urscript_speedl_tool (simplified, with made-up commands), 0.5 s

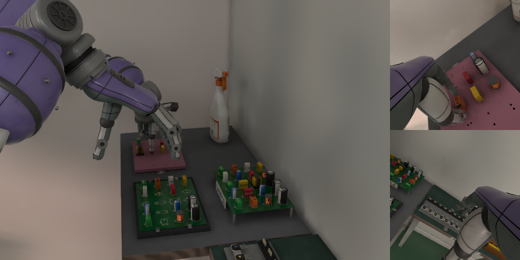R -95 261 576, 0 100 0, 99 0 15, 96, tips 15 -12 123, 21 106 124, 4 106 125, -13 107 122. L -143 507 1155, 0 100 1, 17 1 -98, 17, tips 15 -24 124, 15 -70 125, 6 -43 74, -10 -40 66. Base. Camera 546, 0 37 93, 100 1 0

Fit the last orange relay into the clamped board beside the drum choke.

right: speedl(in_tool([0.000, 0.000, 0.000, 0.00, 0.00, 0.00]), a=5)
right: rq_move(0)
right: set_thumb([0.000, 0.000, 0.000])
right: set_index([0.000, 0.000, 0.000])
right: set_middle([0.000, 0.000, 0.000])
right: set_ring([0.000, 0.000, 0.000])
left: speedl(in_tool([0.000, 0.000, 0.011, 0.00, 0.00, 0.00]), a=5)
left: rq_move(236)
left: set_thumb([0.000, -0.014, 0.000])
left: set_index([0.000, 0.014, 0.000])
left: set_middle([0.000, 0.000, 0.000])
left: set_ring([0.000, 0.000, 0.000])
set_base([0.000, 0.000, 0.000])
